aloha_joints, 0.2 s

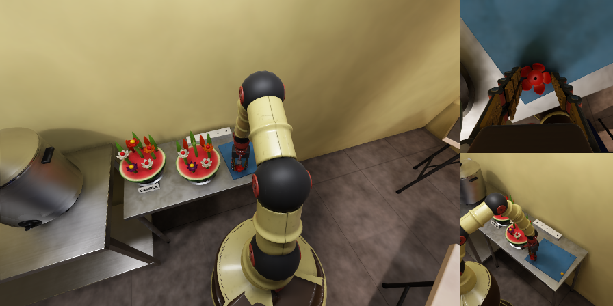R joints 30 25 39 93 1 22 11, 476 -259 44, 0 0 -100, -67 -74 0, 52. Torso joints 299. Camera 37 143 982, 47 -36 -80, -60 -80 0
[0.530, 0.440, 0.689, 1.625, 0.010, 0.378, 0.198, 0.39, 0.299]

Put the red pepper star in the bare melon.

[0.528, 0.385, 0.667, 1.653, 0.009, 0.428, 0.188, 0.38, 0.299]
